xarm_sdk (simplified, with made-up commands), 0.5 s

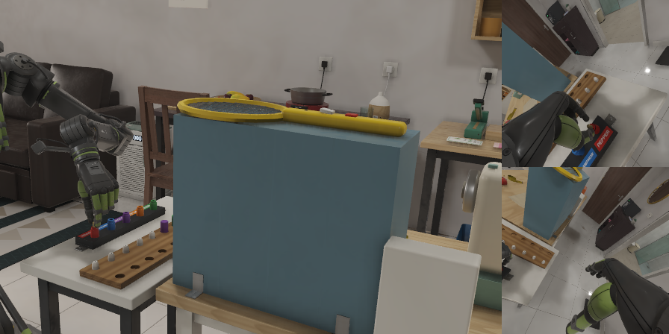R 482 -124 287, 0 0 -100, 100 0 0, 96, tips 15 -12 123, 21 106 124, 4 106 125, -13 107 122, -28 104 102. L 501 108 61, 3 -1 -100, -97 23 -4, 6, tips 15 -32 124, 15 -63 126, 6 -44 69, -9 -40 64, -21 -40 56. Base. Camera 1472 -647 538, -55 79 -27, 81 58 4
right.set_servo_cartesian([482.4, -124.3, 287.4, -179.9, 0.1, 90.0])
right.set_gripper_position(850)
right.move_thumb(14.9, -12.0, 123.1)
right.move_index(21.1, 105.7, 124.2)
right.move_middle(3.9, 106.3, 125.3)
right.move_ring(-12.6, 106.7, 121.6)
right.move_little(-28.2, 104.4, 102.2)
left.set_servo_cartesian([500.5, 108.0, 61.0, -177.9, -0.3, -103.5])
left.set_gripper_position(56)
left.move_thumb(15.0, -32.1, 124.3)
left.move_index(15.4, -62.5, 125.7)
left.move_middle(6.3, -44.4, 68.6)
left.move_ring(-9.5, -40.3, 63.6)
left.move_little(-21.3, -40.1, 55.7)
base.move(0.0, 0.0, 0.0)

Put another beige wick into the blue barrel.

right.set_servo_cartesian([482.3, -124.5, 287.4, -179.9, 0.0, 90.0])
left.set_servo_cartesian([534.7, 153.3, 84.9, -177.9, -0.3, -103.5])
left.set_gripper_position(116)
left.move_thumb(15.0, -27.4, 124.3)
left.move_index(14.7, -67.1, 125.6)
left.move_middle(6.4, -44.4, 72.5)
left.move_ring(-9.4, -40.3, 65.6)
left.move_little(-21.4, -40.1, 58.8)
base.move(0.2, 0.0, 0.0)
